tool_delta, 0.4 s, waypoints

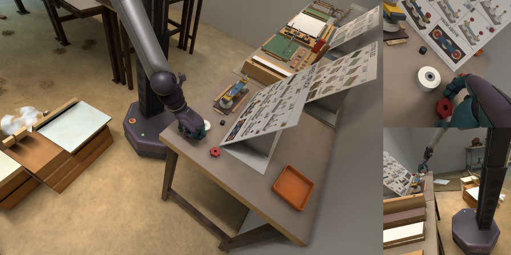R 90 570 421, 0 100 0, 95 0 -32, 51, tips 15 14 124, 23 80 125, 6 80 125, -10 41 65, -22 39 59. Base. Camera 1412, 13 78 61, 99 -17 0

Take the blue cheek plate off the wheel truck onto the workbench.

R502500476500500500500t500500500i501500500m500500500r500500501l500500500 B500500500
